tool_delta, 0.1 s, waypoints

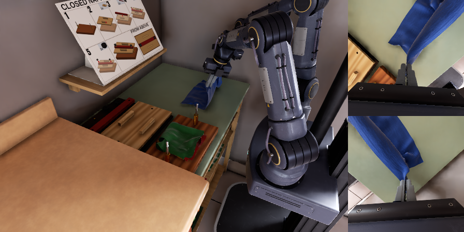R 278 533 1141, -23 96 18, -46 -27 84, 2. L 168 533 934, -25 96 13, 96 24 14, 2. Base. Camera 680, 1 61 79, 100 -1 0

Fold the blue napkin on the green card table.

R472454535500500500498 L470545535500499500503 B500500500
